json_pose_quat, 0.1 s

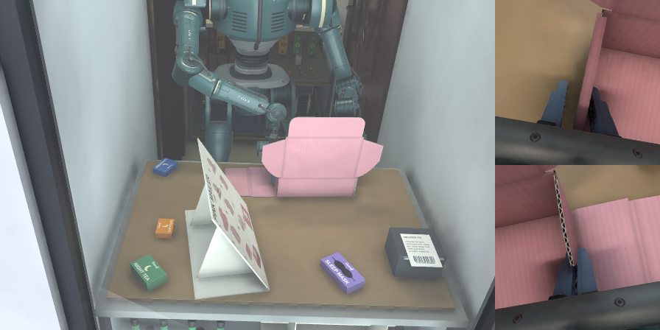R 523 24 830, 49 -1 -87, -1 -100 1, 3. L 522 267 846, 45 11 -89, -3 -99 -13, 27. Base. Camera 1785 -224 1769, -82 10 -57, 10 99 4
{"right": {"position": [0.523, 0.024, 0.830], "rotation": [0.007, 0.967, -0.003, 0.253], "gripper": 0.003}, "left": {"position": [0.522, 0.267, 0.846], "rotation": [0.063, -0.970, 0.029, -0.231], "gripper": 0.027}, "base": [0.000, 0.000, 0.000]}

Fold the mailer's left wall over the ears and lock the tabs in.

{"right": {"position": [0.521, 0.021, 0.807], "rotation": [0.011, 0.966, 0.003, 0.259], "gripper": 0.000}, "left": {"position": [0.525, 0.280, 0.832], "rotation": [0.077, -0.959, 0.030, -0.270], "gripper": 0.024}}
